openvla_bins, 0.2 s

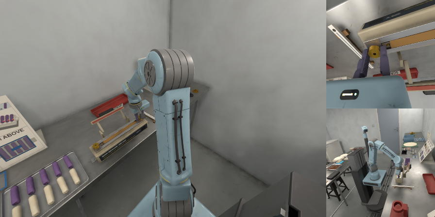R -146 54 687, 0 78 62, -73 42 -53, 25. Base. Camera 551, 0 -78 -62

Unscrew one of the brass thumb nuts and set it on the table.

132 130 126 128 67 79 0 128 128 128
